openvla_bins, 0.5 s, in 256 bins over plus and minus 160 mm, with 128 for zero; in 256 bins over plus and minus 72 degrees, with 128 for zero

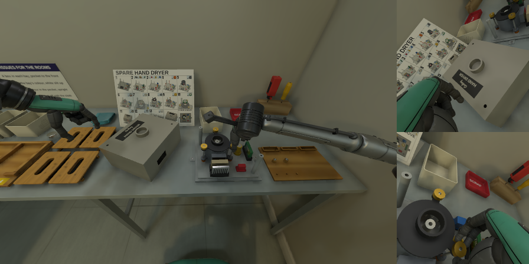R 137 51 509, 0 76 65, 31 -62 72, 21, tips 13 27 124, 25 63 125, 5 64 125, -10 43 56, -22 41 51. L -376 -4 434, 0 75 66, -67 49 -55, 39, tips 15 -9 124, 15 -84 126, 7 -43 74, -10 -40 66, -22 -39 60. Base. Camera 479, 0 -75 -66

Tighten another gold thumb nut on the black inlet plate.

113 102 104 128 94 98 109 129 123 128 128 136 128 129 134 128 128 125 134 128 127 134 128 128 128 128 128 128 105 128 128 128 128 128 128 128 128 128 128 128 128 128 128 128 128 128 128
